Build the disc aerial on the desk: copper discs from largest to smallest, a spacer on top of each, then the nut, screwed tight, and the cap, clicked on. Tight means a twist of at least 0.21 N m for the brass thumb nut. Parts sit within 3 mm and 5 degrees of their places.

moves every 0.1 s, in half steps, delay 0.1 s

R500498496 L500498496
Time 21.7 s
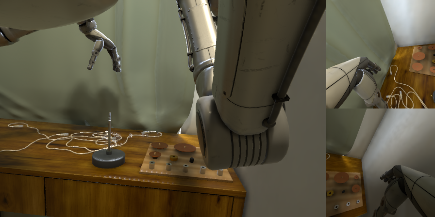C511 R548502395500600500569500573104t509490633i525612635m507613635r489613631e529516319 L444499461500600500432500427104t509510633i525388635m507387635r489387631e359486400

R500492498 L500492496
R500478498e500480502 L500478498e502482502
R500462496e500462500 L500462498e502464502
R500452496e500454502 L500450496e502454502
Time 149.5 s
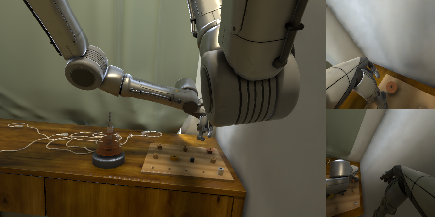C511 R548487395500600500569500573104t509490633i525612635m507613635r489613631e529501319 L551564451515598491441502419027t515479622i516419624m507453580r489457571e447499402

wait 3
L511510489
L520522480
L520526480
L515526487
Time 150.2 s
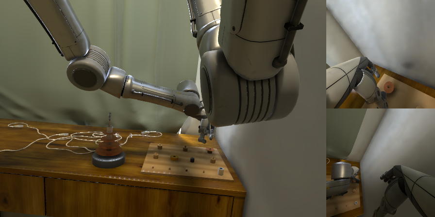C511 R548487395500600500569500573104t509490633i525612635m507613635r489613631e529501319 L554567448515598491441502419027t515479622i516419624m507453580r489457571e451500399

L507526493
L500524496e518496496
L498512496
hold
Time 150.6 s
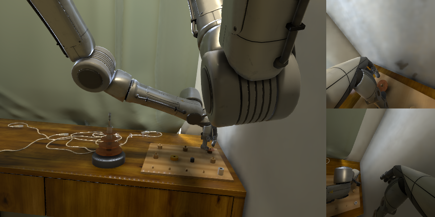C511 R548487395500600500569500573104t509490633i525612635m507613635r489613631e528501319 L555573448515598491441502419027t515479622i516419624m507453580r489457571e454500397

L500498498
Lt500497500i500502500
Lt501494500i501505500
Li501505500
Lt501495500i501505500
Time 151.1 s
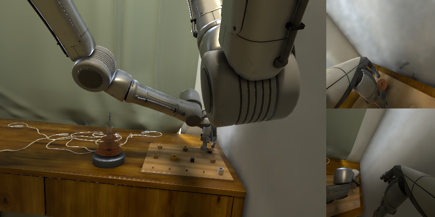C511 R548487395500600500569500573104t509490633i525612635m507613635r489613631e528501319 L555573448515598491441502419021t515475622i517423624m507453580r489457571e454500397

Lt501495500i501505500
Li501505500
Lt501495500i500505500
Lt500499499i500502499
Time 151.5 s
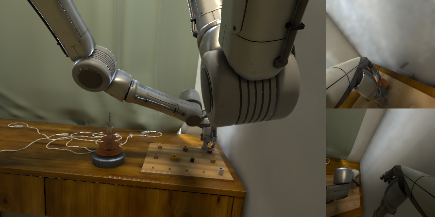C511 R548487395500600500569500573104t509490633i525612635m507613635r489613631e528501319 L555573448515598492441502419014t516471622i518428624m507453580r489457571e454500397

Lt500496499i500504498m500500499r500500499
Lt501495498i501505497m500500497r500500497
L500496496m500500496
L500490496r500500497
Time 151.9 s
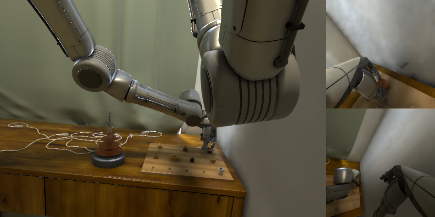C511 R548487395500600500569500573104t509490633i525612635m507613635r489613631e528501319 L555573448515598491441502419014t516471622i518428624m507453578r489456569e454500397

L500482498m500500497r500500497
L500474498m500500497
L498468498r500499498
L498466498
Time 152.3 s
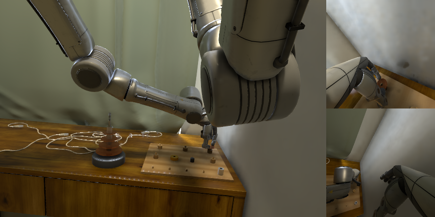C511 R548487395500600500569500573104t509490633i525612635m507613635r489613631e528501319 L555569448515598492441502419014t516471622i518427623m507453574r489456566e452500399

L500468496
L500480496
L500492498
hold
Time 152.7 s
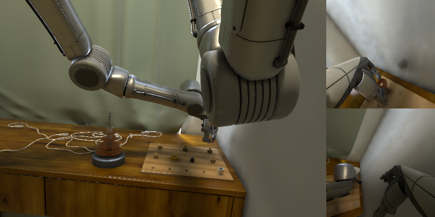C511 R548487395500600500569500573104t509490633i525612635m507613635r489613631e528501319 L555564447515598491441502419014t516471622i518427623m507453573r489455565e451499400

hold
L487488495500506500500
L475476490500514500500
L459464486498524500500
